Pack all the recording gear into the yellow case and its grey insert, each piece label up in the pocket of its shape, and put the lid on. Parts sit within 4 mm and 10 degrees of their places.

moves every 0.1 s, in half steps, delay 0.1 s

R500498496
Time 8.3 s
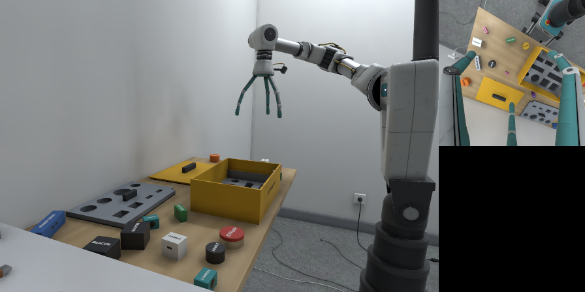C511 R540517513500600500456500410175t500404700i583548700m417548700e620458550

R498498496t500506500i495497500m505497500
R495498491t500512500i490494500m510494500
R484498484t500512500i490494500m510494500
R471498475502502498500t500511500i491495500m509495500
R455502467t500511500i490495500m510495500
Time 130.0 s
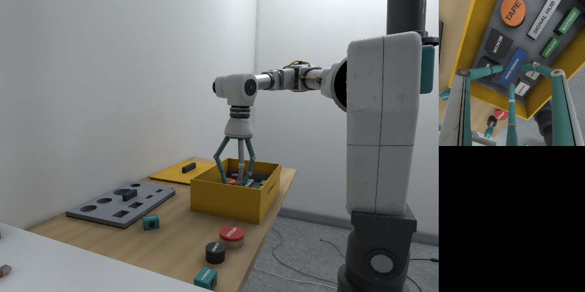C511 R511565443498600500592502461049t500469699i527515699m473516699e574480505

R371448502500498498500i496498500e406466474
R359474503500496498500t500503499i496498499m504498499e395480470
R355490504t500507498i491495498m509495498
R355502504502496500500t500501500i499499500m502499500
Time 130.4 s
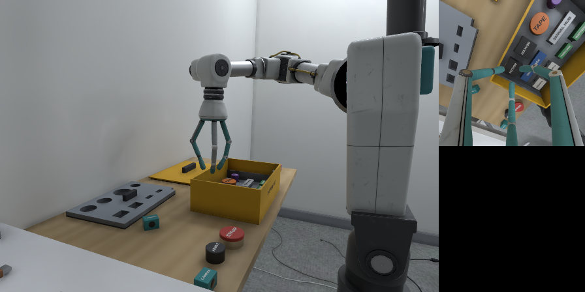C511 R490554443499600499592500461040t500474699i523513699m477513699e557473501

R357514502502496500500t500498501i502501501m498501501
R355526504
R355538504500496502500
R359542505500496502500e404528441
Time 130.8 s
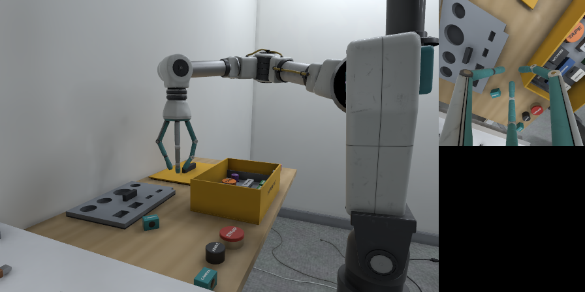C511 R464556445501600500593499464037t500475699i522512699m479512699e538474493

R367544503
R383540503
R407538502
R437530501
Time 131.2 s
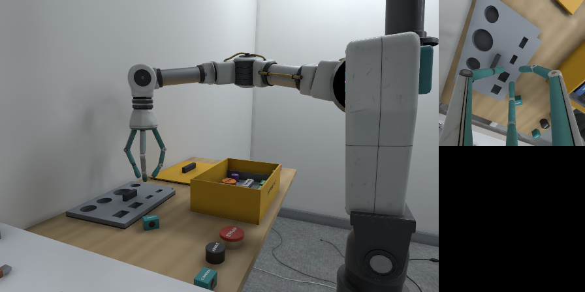C511 R440563445501600499594498465038t500474699i522513699m478513699e521480481

R464524500
R484516500
R496512500
R500506500
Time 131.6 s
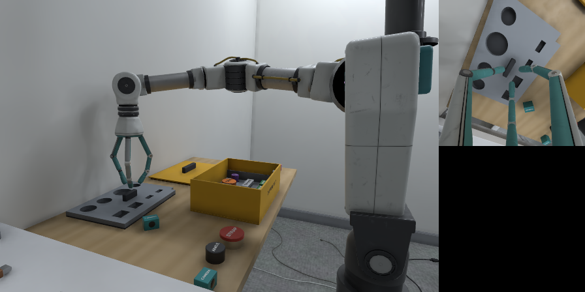C511 R431568446501600499594499465038t500474699i522513699m478513699e515483476

hold
hold
hold
R500510496502498500500
R501524494
